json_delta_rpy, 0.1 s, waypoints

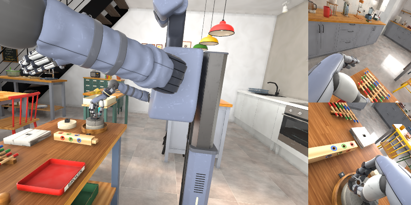R 512 -269 135, 0 0 -100, 88 48 0, 13, tips 15 34 124, 24 60 125, 6 63 125, -10 43 56, -22 42 51. L 471 193 432, 75 -30 -58, -37 -93 0, 96, tips 15 12 123, 21 -106 124, 4 -106 125, -13 -107 122, -28 -104 102. Base. Camera 54 682 436, 9 -98 -19, -99 -10 8

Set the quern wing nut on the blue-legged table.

{"right": {"position": {"x": -32.9, "y": 49.3, "z": -42.9}, "rotation": {"roll": 0.0, "pitch": -0.1, "yaw": -8.9}, "grip": 0.00, "thumb": {"thumb_x": 2.1, "thumb_y": 23.9, "thumb_z": -9.8}, "index": {"index_x": -2.1, "index_y": -9.9, "index_z": -3.5}, "middle": {"middle_x": -0.3, "middle_y": -13.0, "middle_z": -6.0}, "ring": {"ring_x": -0.5, "ring_y": -1.4, "ring_z": 0.6}, "little": {"little_x": 0.7, "little_y": -0.8, "little_z": 0.6}}, "left": {"position": {"x": 0.3, "y": 0.5, "z": 0.3}}}
